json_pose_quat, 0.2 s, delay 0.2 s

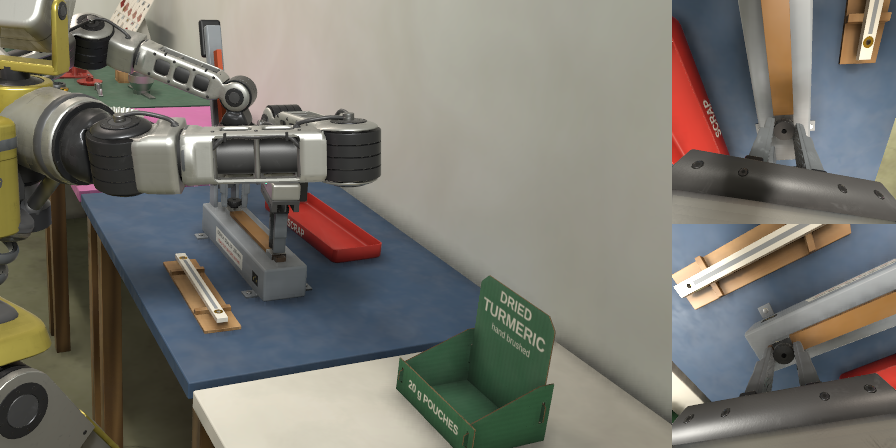R 386 -218 89, 0 0 -100, 64 77 0, 27. L 493 -20 89, 0 0 -100, -70 71 0, 27. Base. Camera -693 -1089 640, 77 54 -35, 59 -80 8
{"right": {"position": [0.386, -0.218, 0.089], "rotation": [0.000, 0.340, 0.940, -0.002], "gripper": 0.027}, "left": {"position": [0.493, -0.020, 0.089], "rotation": [0.001, 0.381, -0.925, 0.000], "gripper": 0.027}, "base": [0.000, 0.000, 0.000]}

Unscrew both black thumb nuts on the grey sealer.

{"right": {"position": [0.387, -0.218, 0.089], "rotation": [-0.001, -0.096, 0.995, -0.002], "gripper": 0.024}, "left": {"rotation": [0.001, 0.737, -0.675, 0.000], "gripper": 0.024}}
